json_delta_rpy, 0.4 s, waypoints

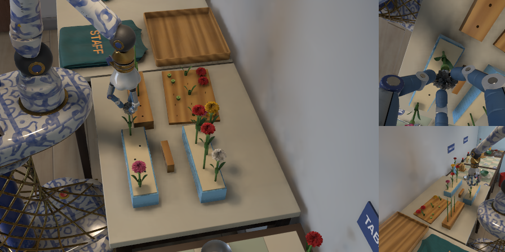R 265 -205 206, 0 0 -100, 91 -42 0, 28, tips 0 -18 146, 21 11 145, -21 12 146. Base. Camera -184 -1195 1225, 40 57 -72, 84 -54 4

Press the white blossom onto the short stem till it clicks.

{"arm": {"position": {"x": 0.0, "y": 0.1, "z": 0.7}, "rotation": {"roll": 0.1, "pitch": 0.1, "yaw": 0.0}, "grip": 0.08, "thumb": {"thumb_x": 0.0, "thumb_y": 2.0, "thumb_z": -1.0}, "index": {"index_x": -4.0, "index_y": -1.0, "index_z": -1.0}, "middle": {"middle_x": 3.4, "middle_y": -1.8, "middle_z": -1.7}}}
